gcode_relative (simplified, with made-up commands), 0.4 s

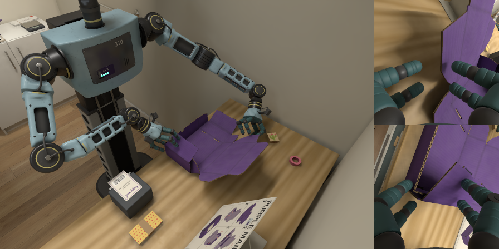R 355 44 88, 48 45 -75, 68 34 65, 70, tips 19 -43 130, 19 44 131, -19 42 130, -19 -41 128. L 584 319 79, 40 -77 -49, -51 -63 58, 36, tips 19 26 111, 19 -26 111, -19 -26 111, -19 26 111. Base. Camera 864 -390 865, -49 52 -70, 73 68 0

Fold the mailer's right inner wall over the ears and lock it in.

T1 G91 G1 X0.0 Y0.0 Z0.0 A0.0 B0.0 C0.0 S68.6
T2 G91 G1 X0.3 Y-19.5 Z0.2 A-1.2 B-0.6 C0.1 S27.1
T2 M100 (thumb) 0.0 -4.1 -2.1
T2 M100 (index) 0.0 4.2 -2.1
T2 M100 (middle) 0.0 4.2 -2.1
T2 M100 (ring) 0.0 -3.9 -1.8
